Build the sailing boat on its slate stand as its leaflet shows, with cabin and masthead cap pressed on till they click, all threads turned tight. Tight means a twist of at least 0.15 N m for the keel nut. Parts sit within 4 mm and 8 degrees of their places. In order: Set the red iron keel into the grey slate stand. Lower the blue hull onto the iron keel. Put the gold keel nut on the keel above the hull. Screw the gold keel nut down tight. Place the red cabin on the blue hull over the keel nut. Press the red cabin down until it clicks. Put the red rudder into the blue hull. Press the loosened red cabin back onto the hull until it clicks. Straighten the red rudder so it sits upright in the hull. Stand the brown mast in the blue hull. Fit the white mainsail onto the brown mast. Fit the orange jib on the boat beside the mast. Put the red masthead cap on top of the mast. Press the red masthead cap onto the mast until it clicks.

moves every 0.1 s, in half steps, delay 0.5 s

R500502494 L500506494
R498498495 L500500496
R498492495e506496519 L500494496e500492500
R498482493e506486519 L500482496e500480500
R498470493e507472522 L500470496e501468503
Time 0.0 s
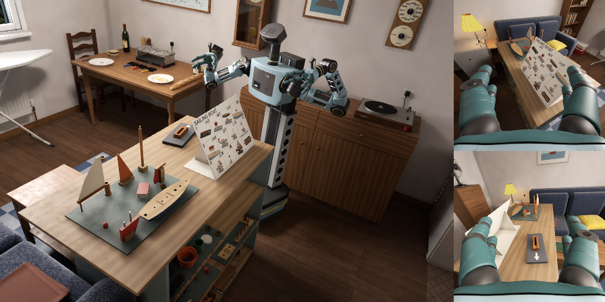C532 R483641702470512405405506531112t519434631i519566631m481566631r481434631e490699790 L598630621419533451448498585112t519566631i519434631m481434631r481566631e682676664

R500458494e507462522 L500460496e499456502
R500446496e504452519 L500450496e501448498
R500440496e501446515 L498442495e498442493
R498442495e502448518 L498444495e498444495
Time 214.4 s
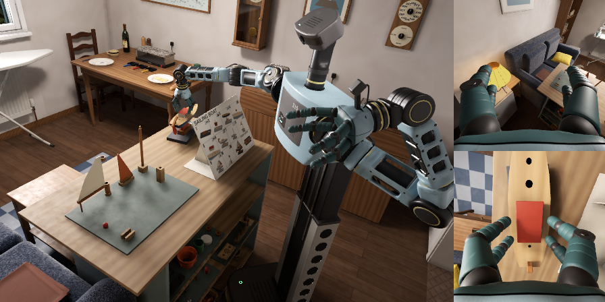C532 R460687646507598519594500467052t519466631i519534631m481534631r481466631e529623614 L549575388407533485484498599112t519566631i519434631m481434631r481566631e644620397

R472496410531498490500t500509498i500487497m500487497r500513497
R479496432526500495500t500502500i500497500m500497500r500503500
R488496459516500497500t500499501i500503501m500502501r500497501
R494498481507500498500
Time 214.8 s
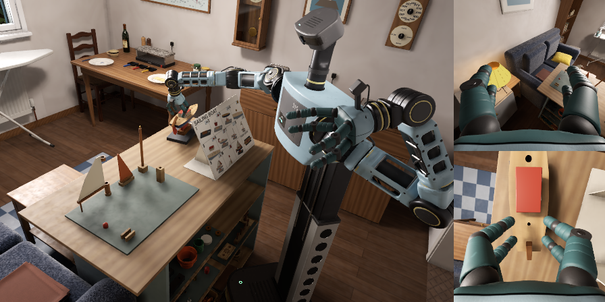C532 R454686630513591539595500468041t519471631i519528631m481528631r481472631e523627609 L549575388407533485484498599112t519566631i519434631m481434631r481566631e644620397

Rm500504501
hold
hold
hold
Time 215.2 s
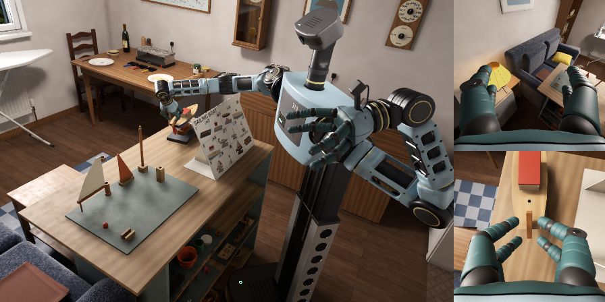C532 R450686617516584552595502468031t519476630i519522630m481522630r481478630e516631600 L549575388407533485484498599112t519566631i519434631m481434631r481566631e644620398

hold
R505508504502500501500
R507518511504500500500t500505500i500495500m500495500r500505500
R509528516
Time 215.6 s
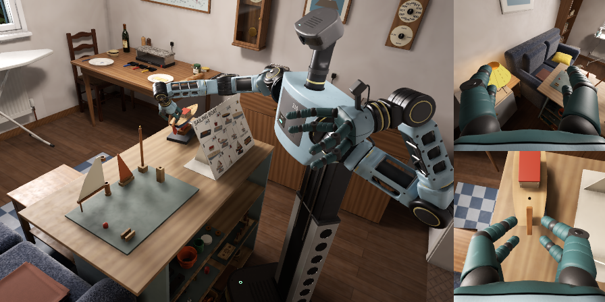C532 R450686617517583553595501468035t519474631i519526631m481526631r481474631e516631599 L549575388407533485484498599112t519566631i519434631m481434631r481566631e644620398

R508532518505500498500t500505500i500495500m500495500r500505500
R508532518506498500500i500497499m500497499r500503499
R507528515506498500500t500507498i500489497m500489497r500511497
R507518511t500503499i500495499m500495499r500505499
Rt500508497i500488496m500488496r500512496
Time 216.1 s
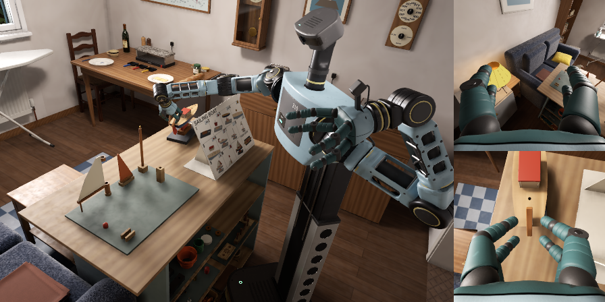C532 R450688618517582554595502468029t519478631i519523631m481523631r481477631e516631599 L549575388407533485484498599112t519566631i519434631m481434631r481566631e644620398

Rt500497502i500504502m500504502r500496502
Rt500501502i500499502m500499502r500497502
Rt500499501i500501501m500500501r500500501
Rt500508497i500488496m500488496r500513496
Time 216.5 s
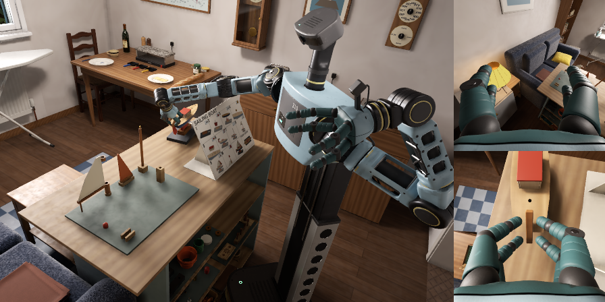C532 R451693621517580557595502469016t519484630i519515629m481515629r481485629e516633599 L549575388407533485484498599112t519566631i519434631m481434631r481566631e644620398

Rt500514494i500479490m500479490r500523490
Rt500500501i500501501m500503501r500497501
Rt500502500i500497499m500494498r500505498
Rt500504499i500492497m500485494r500514494
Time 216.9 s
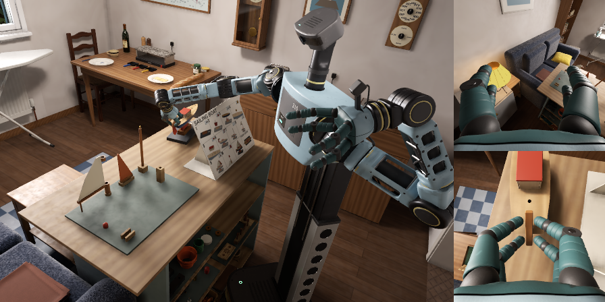C532 R451693621517580557595502469014t519484631i519514631m481514631r481484630e516633599 L549575388407533485484498599112t519566631i519434631m481434631r481566631e644620398

Rt500511494i500484491m500478489r500522489
R502500501498500499500t500509495i500486492
R500494500491502501500
R501488498484504503500i500487493m500481490
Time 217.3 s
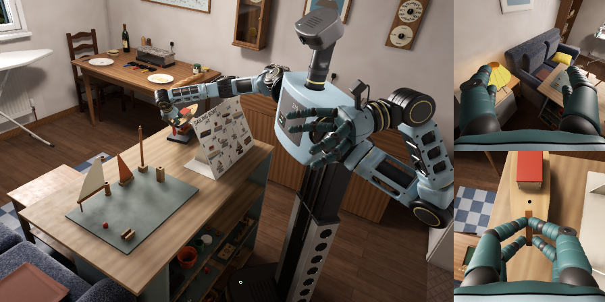C532 R451693621517580557595502469002t519489630i519507628m481512630r481487630e516633599 L549575388407533485484498599112t519566631i519434631m481434631r481566631e644620398

R500484500476504506500
R502486501469502508500
R502488505464500510500
R505490508461500513500
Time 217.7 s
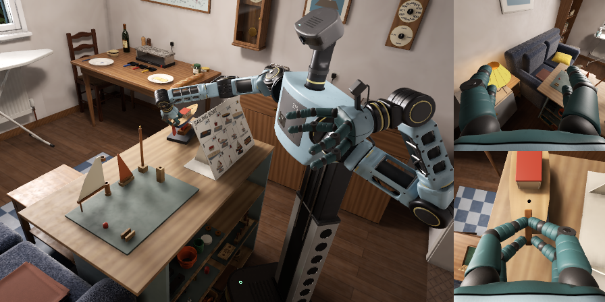C532 R451693621517581556595502469000t519492628i519505627m481510630r481487630e516633599 L549575388407533485484498599112t519566631i519434631m481434631r481566631e644620397

R507492511460500515500
R508492514458500514500
R508494514458500514500
R505492515458500514500
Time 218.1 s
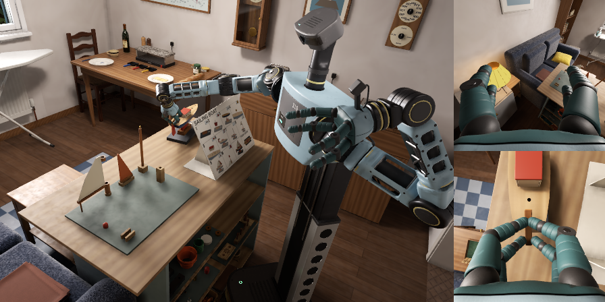C532 R451691621515589543594500467000t519492628i519505627m481510630r481487630e518631602 L549575388407533485484498599112t519566631i519434631m481434631r481566631e644620397

R506494513462500516500
R505494510467500513500
R504494506478500509500
hold
